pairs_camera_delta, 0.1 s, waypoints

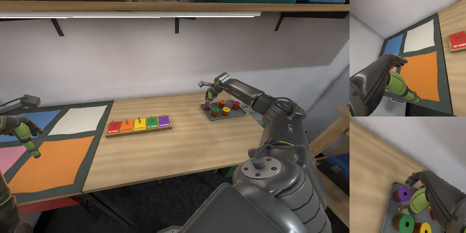R 226 -96 814, 0 76 65, 3 -65 76, 64, tips 15 8 124, 24 86 125, 6 87 125, -10 40 66, -21 39 60. L -457 85 405, 0 76 64, 63 50 -59, 96, tips 15 12 123, 21 -106 124, 4 -106 125, -13 -107 122, -28 -104 102. Base. Head -39 40. Camera 1335, 0 -76 -65

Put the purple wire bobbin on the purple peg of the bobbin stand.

R: position x=-1 y=+12 z=+11 rotation rx=-0.3 ry=+0.0 rz=+0.0 grip=+1 thumb thumb_x=+0 thumb_y=+0 thumb_z=+0 index index_x=+0 index_y=+0 index_z=+0 middle middle_x=+0 middle_y=+0 middle_z=+0 ring ring_x=+0 ring_y=+0 ring_z=-1 little little_x=+0 little_y=+0 little_z=+0 | L: position x=+0 y=+0 z=+0 rotation rx=+0.1 ry=+0.0 rz=+0.0 | base forward=+0 left=+0 turn_left=+0.0 | head pan=-0.3 tilt=+0.0
